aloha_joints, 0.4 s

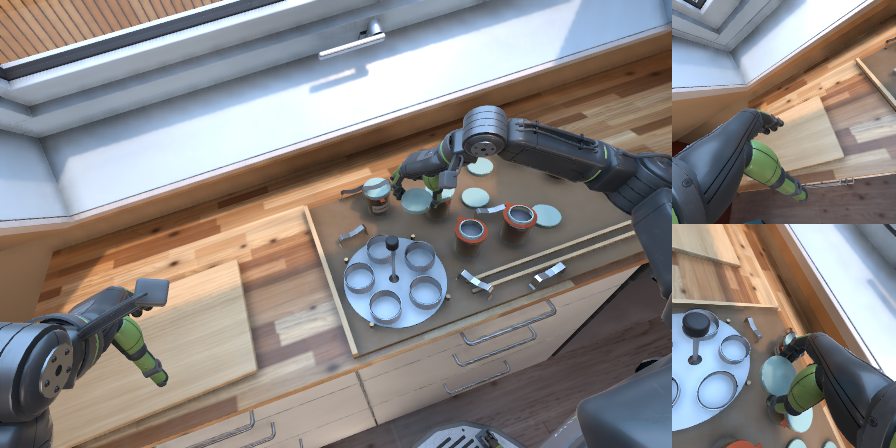R joints 75 49 -57 103 69 -78 23, 539 -193 149, 1 0 -100, 90 43 1, 61, tips 15 9 124, 24 85 126, 6 85 125, -10 43 56, -22 41 51. L joints 106 67 -66 104 83 -96 35, 463 337 306, 0 0 -100, -100 0 0, 96, tips 15 12 123, 21 -106 124, 4 -106 125, -13 -107 122, -28 -104 102. Torso joints 435. Base. Camera 149 156 720, 60 -23 -77, -53 -84 -16
[1.855, 1.163, -1.158, 1.812, 1.454, -1.681, 0.614, 1.00, 0.015, 0.012, 0.123, 0.021, -0.106, 0.124, 0.004, -0.106, 0.125, -0.013, -0.107, 0.122, -0.028, -0.104, 0.102, 1.303, 0.849, -0.998, 1.798, 1.199, -1.368, 0.405, 0.64, 0.015, 0.009, 0.124, 0.024, 0.085, 0.126, 0.006, 0.085, 0.125, -0.010, 0.043, 0.056, -0.022, 0.041, 0.051, 0.435, 0.000, 0.000, 0.000]

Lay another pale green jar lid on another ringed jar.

[1.854, 1.162, -1.159, 1.811, 1.452, -1.680, 0.614, 1.00, 0.015, 0.012, 0.123, 0.021, -0.106, 0.124, 0.004, -0.106, 0.125, -0.013, -0.107, 0.122, -0.028, -0.104, 0.102, 1.213, 1.175, -0.934, 2.056, 1.344, -1.303, 0.388, 0.49, 0.016, 0.027, 0.123, 0.023, 0.075, 0.125, 0.006, 0.077, 0.124, -0.010, 0.043, 0.056, -0.022, 0.041, 0.051, 0.435, 0.000, 0.000, 0.000]
